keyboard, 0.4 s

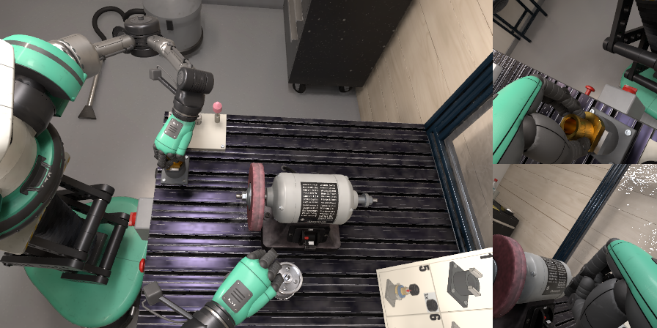R 83 662 154, 43 71 55, 53 -70 49, 0, tips 21 44 80, 17 48 125, 6 44 75, -10 40 66, -22 39 60. L -124 806 438, 3 100 1, 53 -3 85, 22, tips 15 -28 124, 23 -64 126, 7 -65 125, -10 -43 55, -22 -42 50. Base. Camera 893, 7 88 46, 100 -8 0

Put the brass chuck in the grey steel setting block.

L> f9 w1 x15
